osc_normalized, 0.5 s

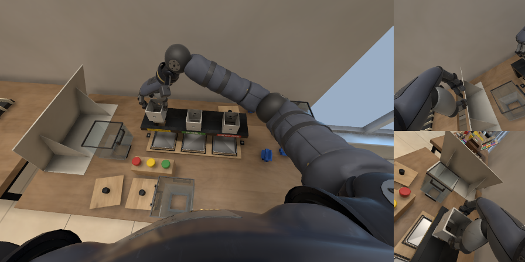R 512 84 973, 0 0 -100, 27 96 0, 54, tips 15 14 125, 23 83 125, 6 83 125, -10 42 56, -22 41 51. L 399 410 1176, 25 -4 -97, -95 16 -25, 16, tips 15 -31 124, 24 -62 125, 7 -62 125, -9 -40 66, -21 -39 60. Base. Camera 118 -11 1404, 52 -8 -85, -16 -99 0

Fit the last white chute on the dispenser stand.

[-0.008, 0.021, -0.035, 0.000, 0.001, 0.021, 0.19, 0.000, 0.000, 0.000, 0.000, 0.000, 0.000, 0.000, 0.000, 0.000, 0.000, 0.000, 0.000, 0.000, 0.000, 0.000, 0.000, 0.000, 0.000, 0.000, 0.000, 0.000, 0.66, 0.000, 0.000, 0.000, 0.000, 0.000, 0.000, 0.000, 0.000, 0.000, 0.000, 0.000, 0.000, 0.000, 0.000, 0.000, 0.000, 0.000, 0.000]
